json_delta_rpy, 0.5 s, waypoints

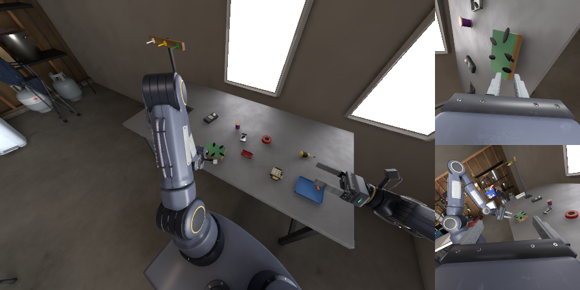R 448 -84 282, -3 100 -7, 93 0 -36, 110. L 375 399 69, 66 26 -71, -66 -26 -70, 27. Camera 34 47 736, 51 39 -77, 61 -79 0

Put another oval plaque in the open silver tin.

{"right": {"position": {"x": -0.1, "y": 0.0, "z": -0.1}, "rotation": {"roll": 0.0, "pitch": -0.1, "yaw": 0.0}}, "left": {"position": {"x": -0.4, "y": 0.8, "z": -4.4}}}
